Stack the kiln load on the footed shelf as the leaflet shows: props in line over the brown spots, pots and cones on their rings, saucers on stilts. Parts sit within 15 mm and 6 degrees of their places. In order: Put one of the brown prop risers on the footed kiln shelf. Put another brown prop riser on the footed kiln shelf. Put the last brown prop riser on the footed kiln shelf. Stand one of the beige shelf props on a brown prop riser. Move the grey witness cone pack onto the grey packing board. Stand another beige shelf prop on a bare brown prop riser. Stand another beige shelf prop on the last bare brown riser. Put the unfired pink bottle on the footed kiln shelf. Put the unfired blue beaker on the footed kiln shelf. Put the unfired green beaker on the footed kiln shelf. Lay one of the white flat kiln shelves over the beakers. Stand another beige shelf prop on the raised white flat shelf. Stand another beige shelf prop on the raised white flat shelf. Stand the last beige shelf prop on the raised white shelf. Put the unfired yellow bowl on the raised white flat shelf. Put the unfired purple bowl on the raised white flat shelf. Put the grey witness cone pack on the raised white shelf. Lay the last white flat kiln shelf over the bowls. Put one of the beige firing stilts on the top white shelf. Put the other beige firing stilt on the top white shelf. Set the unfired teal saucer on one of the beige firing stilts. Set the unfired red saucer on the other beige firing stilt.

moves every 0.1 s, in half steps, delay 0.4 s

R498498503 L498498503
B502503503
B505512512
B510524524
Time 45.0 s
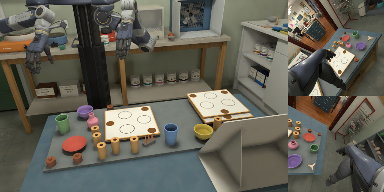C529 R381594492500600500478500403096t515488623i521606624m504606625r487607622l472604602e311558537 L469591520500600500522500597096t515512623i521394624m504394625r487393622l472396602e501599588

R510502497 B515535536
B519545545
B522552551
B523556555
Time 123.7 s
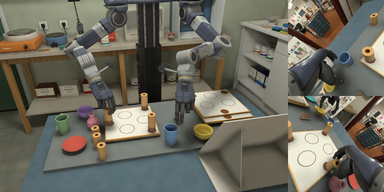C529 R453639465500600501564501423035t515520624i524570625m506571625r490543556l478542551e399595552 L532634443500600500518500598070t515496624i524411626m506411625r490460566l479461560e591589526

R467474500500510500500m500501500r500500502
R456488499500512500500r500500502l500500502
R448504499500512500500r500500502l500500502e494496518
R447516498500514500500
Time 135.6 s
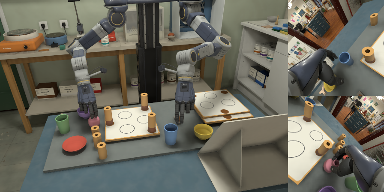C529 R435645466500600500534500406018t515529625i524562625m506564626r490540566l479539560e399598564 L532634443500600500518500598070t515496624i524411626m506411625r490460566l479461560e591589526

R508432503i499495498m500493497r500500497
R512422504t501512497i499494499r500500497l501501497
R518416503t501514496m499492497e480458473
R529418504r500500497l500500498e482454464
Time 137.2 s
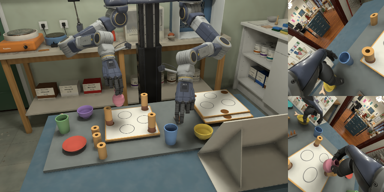C529 R468618469500600500534500406016t515531624i524561625m506563625r490541557l478541551e398587540 L532634443500600500518500598070t515496624i524411626m506411625r490460566l479461560e591590526

R548534506e534520478
R534524505e525516486
R521514506e517508490
R510506503
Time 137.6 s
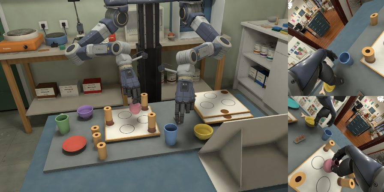C529 R486631470500600500534500406016t515531624i524561625m506563625r490543556l478542551e408594531 L532634443500600500518500598070t515496624i524411626m506411625r490460566l479461560e591589526

R503500502
hold
hold
hold
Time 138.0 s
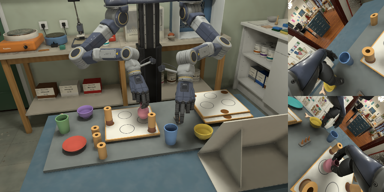C529 R494637471500600500534500406016t515531624i524561625m506563625r490543556l478542551e413598528 L532634443500600500518500598070t515496624i524411626m506411625r490460566l479461560e591589526

hold
R499498502
hold
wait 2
R500502503
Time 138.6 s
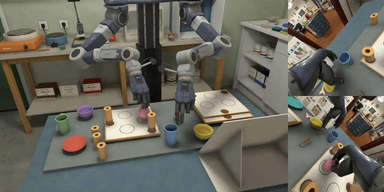C529 R494637471500600500534500406016t515531624i524561625m506563625r490543556l478542551e414598528 L532634443500600500518500598070t515496624i524411626m506411625r490460566l479461560e591589526

R500504503
R499510502t500513496r500500499
R499514502
R500512503
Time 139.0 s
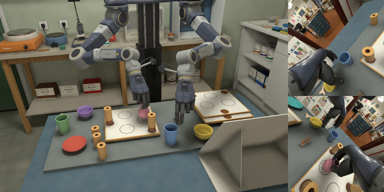C529 R494637471500600500534500406016t515531624i524561625m506563625r490543556l478542551e413598528 L532634443500600500518500598070t515496624i524411626m506411625r490460566l479461560e591589526

R502506501
R502502501
hold
hold
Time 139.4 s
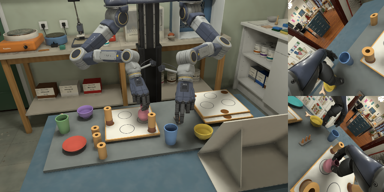C529 R494640471500600500534500406016t515531624i524561625m506563625r490543556l478542550e413599529 L532634443500600500518500598070t515496624i524411626m506411625r490460566l479461560e591589526

Rt500510497i499496498m500494498 L495502496
R500498503t500503499i500499499m500498499 L487504490
Rt500499500i500501500m500501500 L478506483
Rt500498500i500502500m500502500 L471508478
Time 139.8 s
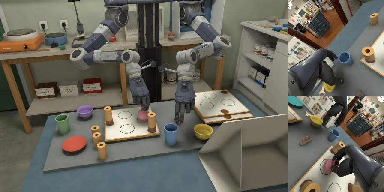C529 R494640471500600500534500406015t515531624i524561625m506563625r490543556l478542550e414599530 L532634443500600500518500598070t515496624i524411626m506411625r490460566l479461560e591589526

R499492502t500497500i500503500m500504500 L470508477
R494488501t500496500i500504500m500505500 L471508478
R483484500t500489500i500512501m500512500r500498504l501498502 L478506483
R466484499t500482500i500520501m500518500r500499504l500498505 L486504489
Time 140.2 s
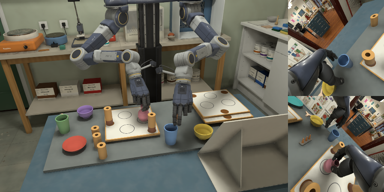C529 R494640471500600500534500406018t515529624i524562625m505564625r490543556l478542550e414599530 L528635439500600500518500598070t515496624i524411626m506411625r490460566l479461560e588589524

R447484498t500480500i500522500m501520500r500498507l500499504e466480525 L492500497499498502500
R432484494l500499506e459476534
R412490491r500500504e456476549 L500498503
R400496490r500500502l501500504e454474558
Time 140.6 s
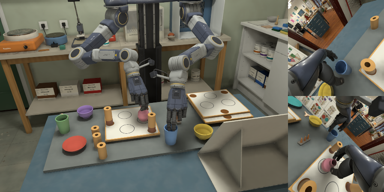C529 R491638470500600500534500406035t515521625i524571626m506573625r490542558l479540552e412598530 L523637435500600500518500598070t515496624i524411626m506411625r490460566l479461560e580587520

R396502489r500500502
R394502488
R394500488r500500501
R396500489e475472544
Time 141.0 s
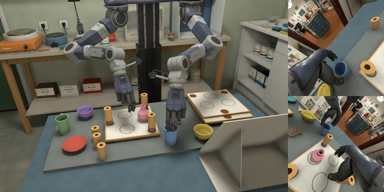C529 R474636468500600500534500406070t515504625i524589625m506590625r490541564l478539558e403594539 L522637434500600500517500599070t515496624i524411626m506411625r490460566l479461560e579587520

R396500489e480472537
R394500488e486480529
R394500488e490486523
R394500491e492488517
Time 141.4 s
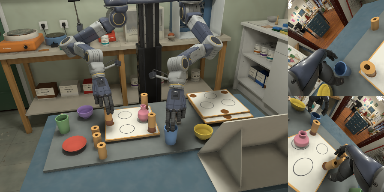C529 R450636465500600500534500406071t515504624i524589625m506590625r490540565l479539560e395589552 L522637434500600500517500599070t515496624i524411626m506411625r490460566l479461560e579587520

R397500491e496492509
R403500490e499496502
R420500493e499496494
R438500493
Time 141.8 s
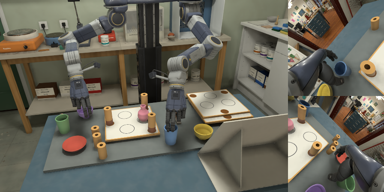C529 R426637462500600500534500406071t515504624i524589625m506590625r490541566l479539560e392584560 L522637434500600500517500599070t515496624i524411626m506411625r490460566l479461560e579587520

R456498495
R473498500
R489498502
hold
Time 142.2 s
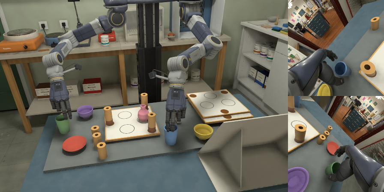C529 R406637460500600500534500406071t515504624i524589625m506590625r490541566l479539560e391583561 L522637434500600500517500599070t515496624i524411626m506411625r490460566l479461560e579587520

hold
hold
R502506501 L500504503
R502514501 L500512503
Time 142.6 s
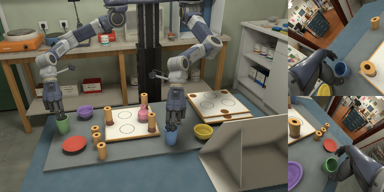C529 R401637459500600500534500406071t515504624i524589625m506590625r490541566l479539560e391583560 L522637434500600500517500599070t515496624i524411626m506411625r490460566l479461560e579587520

R502524501 L500524503501502498500
R502530501499502502500 L500532503
R502528501 L500528503
R502520501 L502520504
R502508504
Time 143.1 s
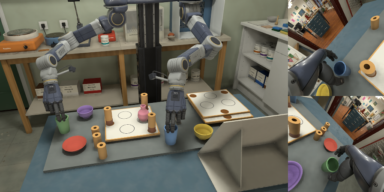C529 R401639459500600500534500406071t515504624i524589625m506590625r490541566l479539560e391584560 L522640434500600500517500598070t515496624i524411626m506411625r490460566l479461560e579587520

hold
hold
R502498501 L502498501
hold
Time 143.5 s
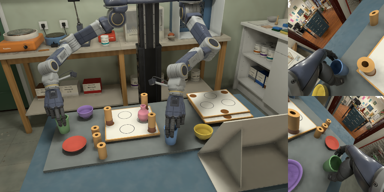C529 R401645458499600500533500406071t515504624i524589625m506590625r490541566l479539560e393587560 L522645434501600501518499598070t515496624i524411626m506411625r490460566l479461560e577589521

Lt500496500i500502499m500504500
L500500503t500488500i500510499m500512500
Lt500488500i500511500m500512500
L502502504t500489500i500513500m500512500
L502500504t500499500i500507500m501500500
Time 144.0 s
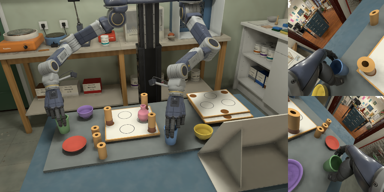C529 R401645458499600500533500406071t515504624i524589625m506590625r490541566l479539560e393587560 L522645434501600500518499598070t515496624i524411626m506411625r490460566l479461560e577589521

Lt501497500i500499500m500501500l500500499
Lt501491499i499500500m500503499r500500497l501500498
Lt501487498i499502499m500506498l501500497
L502498501i499504499r500500497
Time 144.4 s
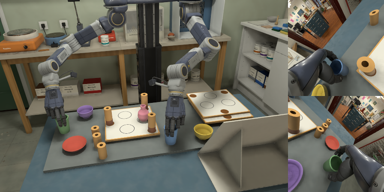C529 R401645458499600500533500406071t515504624i524589625m506590625r490541566l479539560e393587560 L522646434500600500518500598049t515487625i524422625m506422626r490460566l479461560e577590521

L502492501t500487498i500508499m500509498r500500497l501500497
L500482503r500500497
L495466506r500500497l500500498e503484492
L488452509i499506500m500508499r500500497l500500498e503478490
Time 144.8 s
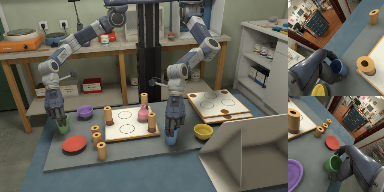C529 R401645458499600500533500406071t515504624i524589625m506590625r490541566l479539560e393587560 L522646434501600500518499598049t515485624i523421625m506421625r490460563l479461557e577590521

L482434511e500474487
L475420514r500499498l500499498e494468485
L464412518e488462483
L453414522e479460482
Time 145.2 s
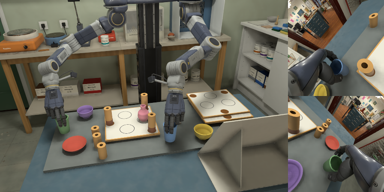C529 R401645458499600500533500406071t515504624i524589625m506590625r490541566l479539560e393587560 L521641435501600500518500598048t515485624i524422625m506422625r490460560l479461554e577588521

L441426529r499499499l500499499
L432444531
L425472534
L421500536499498502500r500499499l500499499
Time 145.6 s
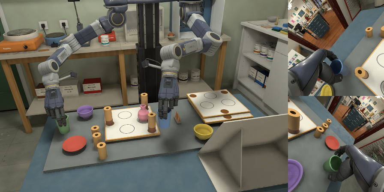C529 R401645458499600500533500406071t515504624i524589625m506590625r490541566l479539560e393587560 L514624437500600500518500598048t515485624i524422626m506422625r491459558l479460552e577582518

L424528535
L428550533
L434566531e448516509
L442572527
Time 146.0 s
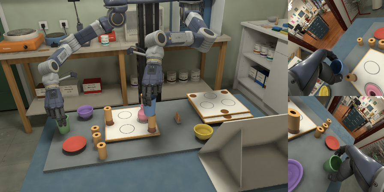C529 R401645458499600500533500406071t515504624i524589625m506590625r490541566l479539560e393587560 L498615444500600500518500598048t515485624i524422626m506422625r490459557l478459551e569576515

L456564522
L467550518
L479534512
L488520509
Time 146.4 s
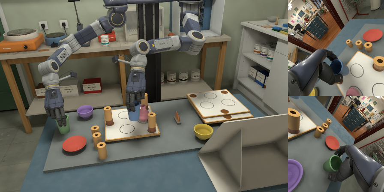C529 R401645458499600500533500406071t515504624i524589625m506590625r490541566l479539560e393587560 L482627450500600500517500599048t515485624i524422626m506422625r490458556l478458551e557579516

L496508505
hold
hold
hold
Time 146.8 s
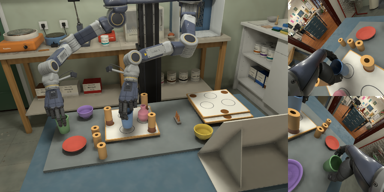C529 R401645458499600500533500406071t515504624i524589625m506590625r490541566l479539560e393587560 L475637453500600500517500599048t515485624i524422626m506422625r490458556l478458551e549583518

L503500502
L503504502
L505508504
L504512505
L503512502
L502508501
